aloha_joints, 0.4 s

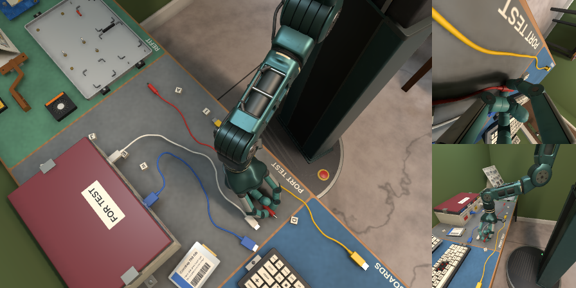R joints -27 -2 79 4 -76 -75, 299 233 810, -14 69 -71, -14 70 70, 20, tips 0 29 108, 11 7 153, -11 6 152. Torso joints 823. Base. Camera 444 300 1594, -15 -31 -94, -87 50 -3
[-0.477, -0.034, 1.386, 0.076, -1.330, -1.310, 0.13, 0.000, 0.029, 0.108, 0.011, 0.007, 0.153, -0.011, 0.006, 0.152, 0.823, 0.000, 0.000, 0.000]

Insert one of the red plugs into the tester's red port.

[-0.482, -0.043, 1.409, 0.069, -1.346, -1.286, 0.12, 0.000, 0.029, 0.105, -0.010, -0.006, 0.139, 0.010, -0.006, 0.139, 0.823, 0.000, 0.000, 0.000]
